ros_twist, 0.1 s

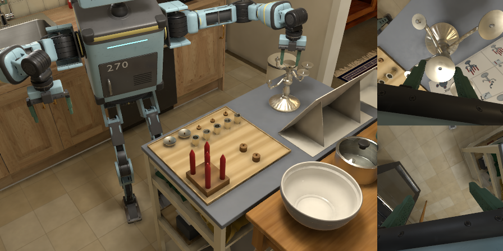R 378 -346 290, 0 0 -100, 0 100 0, 110. L 343 671 236, 0 0 -100, 57 82 0, 55. Base. Camera 1551 -259 1077, -73 26 -63, 37 93 -4

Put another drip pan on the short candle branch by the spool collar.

right_twist: {linear: {x: 0.000, y: 0.000, z: 0.000}, angular: {x: 0.00, y: 0.00, z: 0.00}}
right_gripper: {position: 0.110}
left_twist: {linear: {x: -0.009, y: 0.019, z: -0.014}, angular: {x: 0.00, y: 0.00, z: 0.00}}
left_gripper: {position: 0.045}
cmd_vel: {linear: {x: 0.000, y: 0.000}, angular: {z: 0.00}}
